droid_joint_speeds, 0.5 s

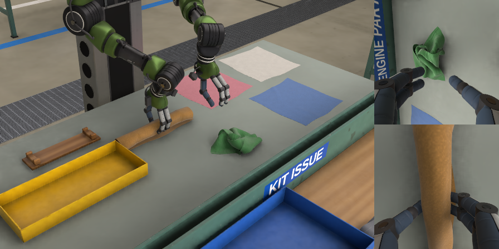R joints -21 -9 80 15 -108 23, 284 -114 825, 0 1 -100, 100 -4 0, 31, tips 0 -26 145, 12 23 147, -12 22 147. L joints -32 -3 94 6 -100 31, 432 31 931, 48 -1 -88, -88 2 -48, 40, tips 0 29 146, 12 -28 147, -12 -28 147. Torso joints 830. Base. Camera 1316 -1024 1724, -58 60 -54, 71 70 2

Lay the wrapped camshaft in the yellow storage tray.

[-0.02, -0.06, 0.19, 0.00, -0.10, 0.05, 0.88, 0.000, 0.000, 0.000, 0.000, 0.000, 0.000, 0.000, 0.000, 0.000, 0.00, 0.00, 0.00, 0.00, 0.00, 0.00, 0.68, 0.000, 0.000, 0.000, 0.000, 0.000, 0.000, 0.000, 0.000, 0.000, 0.000, 0.000, 0.000, 0.000]
